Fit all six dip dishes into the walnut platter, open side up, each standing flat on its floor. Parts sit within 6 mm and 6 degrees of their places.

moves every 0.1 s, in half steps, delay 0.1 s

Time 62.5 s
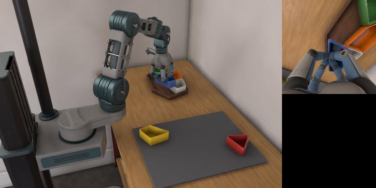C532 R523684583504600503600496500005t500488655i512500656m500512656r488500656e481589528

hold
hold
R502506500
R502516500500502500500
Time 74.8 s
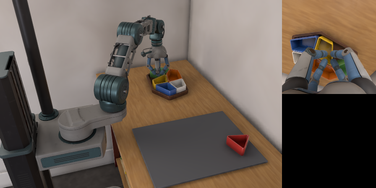C532 R519686610504600495514505599020t500480657i519500657m500520657r481500657e485607550

R558492397500514500500
R560498393500514502500
R560498393500514502500
R560498393500516500500
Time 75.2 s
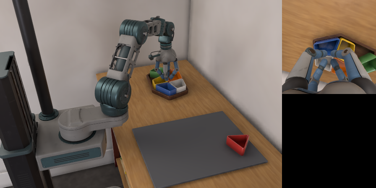C532 R531684589504600495523504597021t500480657i520500658m500520657r480500658e490600534

R560500393500516500500
R560500393500514500500
R562500394500514500500e524498435
R560500393500516502500
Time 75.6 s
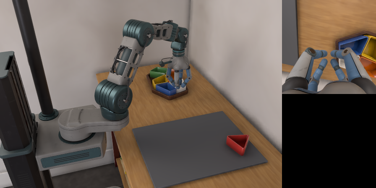C532 R544684566503600495534503594021t500480657i520500658m500520657r480500658e495597519

R560500393500516502500
R560500393498514500500
R560500393498514500500
R560500393500516500500
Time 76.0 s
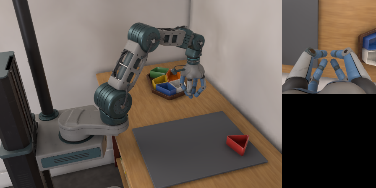C532 R559684540502600495545504589021t500480657i520500658m500520657r480500658e502597504

R560500393500516500500
R560500393500514500500
R560502393500514498500
R560506393500516498500
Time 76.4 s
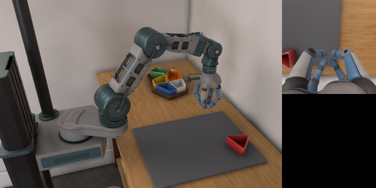C532 R572684517501600495555504584021t500480657i520500658m500520657r480500658e508599494

R560510393500516500500
R560514393498514500500
R558514397498514498500
R554514407500514498500
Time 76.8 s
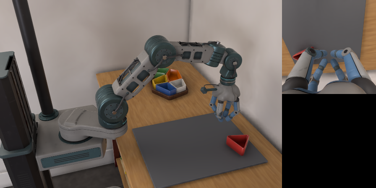C532 R583686497500600495563504578021t500480657i520500658m500520657r480500658e515604487

R540512430500510498500
R527508456498506500500
R511502481
hold
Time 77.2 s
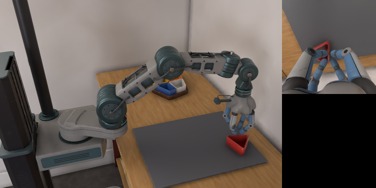C532 R592688481499600495569504572021t500480657i520500658m500520657r480500658e522612482

R500500500500500498500
hold
hold
hold
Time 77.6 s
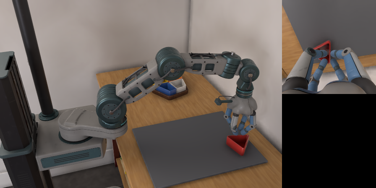C532 R593688480500600495569504572021t500480657i520500658m500520657r480500658e522612481

hold
R500512500
R500524500
R500534500
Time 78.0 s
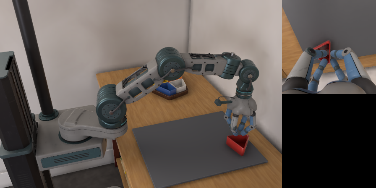C532 R593690480500600495569504572021t500480657i520500658m500520657r480500658e522612481

R500536500t500505500i495500500m500496501r505500500
R500528500
R500518500t500505500i495500500m500496500r506500500
Rt500505500i499500500m500494500r506500500
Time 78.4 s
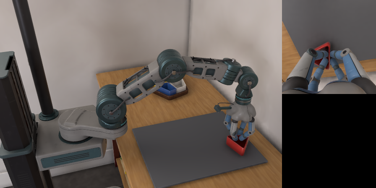C532 R593697480500600495569504572013t500484658i516500658m500517658r484500658e523614481

R500504500t500505500i501500500m500494500r506500500
Rt500501499i498500499m500498499r502500499
Rt500510494i481500490m500484490r517500490
Rt500520487i467500479m500469478r530500478
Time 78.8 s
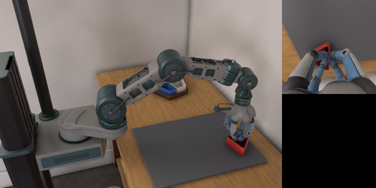C532 R593697480500600495569504572010t500486658i516500658m500515658r486500658e523614481

Rt500526481i461500469m500461468r539500468
R500496500t500525482i463500470m500463470
R500486500t500524483i464500471m500464471r537500470
R500472500t500523484
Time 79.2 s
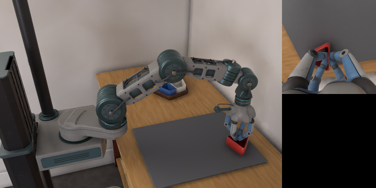C532 R593697480500600495569504572004t500489656i512500656m500512656r489500657e523614481

R500454500
R498444504
R489446517500494500500
R480456535500488500500e479476511
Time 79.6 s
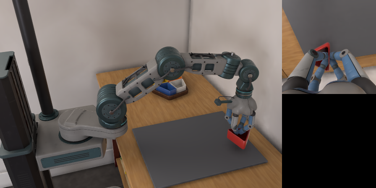C532 R592687481500600495569503573004t500489656i512500656m500512656r489500657e522612481

R460468564498478500500e467466518
R445480589498468502500e452458529
R435488608500462500500
R433496614500462502500
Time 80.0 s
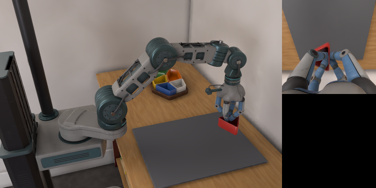C532 R583681496502600494553504584004t500489656i512500656m500512656r489500657e514604485

R431498612500462502500
R431498614500460502500
R431498612502460500500
R431500612502460500500
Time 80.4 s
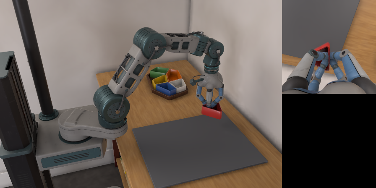C532 R568681521503600495526504596004t500489656i512500656m500512656r489500657e505597494

R431498612500462502500
R431498614500462502500
R433498614500460500500
R431500612500460500500
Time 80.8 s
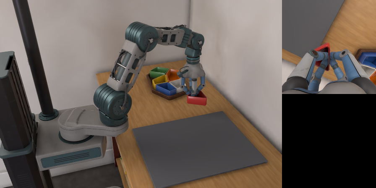C532 R552681549504600496494504600004t500489656i512500656m500512656r489500657e496594507

R431500612500460500500
R431500612500462500500
R433498612500462500500
R433498614500460500500e480518563
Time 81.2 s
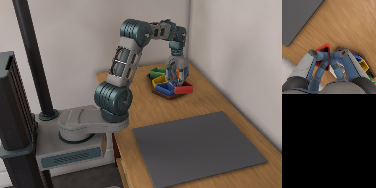C532 R539681570505600497469504595004t500489656i512500656m500512656r489500657e492595517

R431500614502460500500
R431502612502462500500
R431504612500460500500
R431508612500460500500
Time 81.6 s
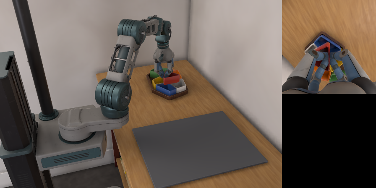C532 R524681595505600499442504581004t500489656i512500656m500512656r489500657e488599531

R435508608502462500500
R440506599502466500500
R453504575500474500500
R469504548500484500500
